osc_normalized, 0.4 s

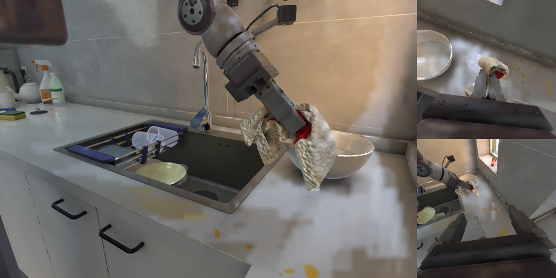R 400 39 1150, 33 80 -50, 94 -32 10, 94. L 405 378 998, 67 12 -74, 18 -98 1, 10. Camera 490 -2 1097, -51 80 -33, 84 54 -1

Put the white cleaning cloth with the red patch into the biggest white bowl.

[0.002, 0.005, -0.001, 0.000, 0.000, 0.000, -1.00, 0.091, 0.592, 0.034, -0.015, 0.070, 0.200, 0.89]
